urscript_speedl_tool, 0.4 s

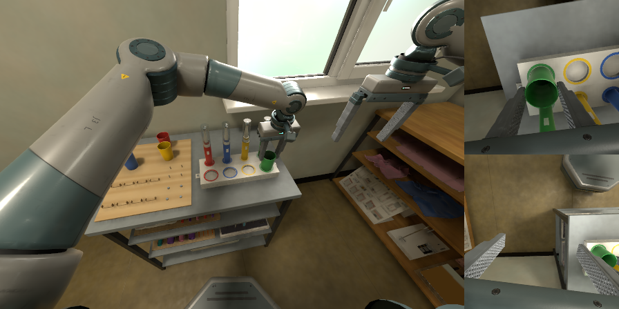R 378 284 366, 0 100 0, -100 0 -1, 128. L 148 443 444, -3 99 14, -98 -1 -19, 55. Base. Camera 1323, 0 70 71, 100 0 0

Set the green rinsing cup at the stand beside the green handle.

speedl(in_tool([0.000, 0.000, 0.000, 0.00, 0.00, 0.00]), a=5) # right
rq_move(0) # right
speedl(in_tool([-0.001, 0.001, 0.002, -0.01, -0.01, 0.00]), a=5) # left
rq_move(115) # left
set_base([0.000, 0.000, 0.000])
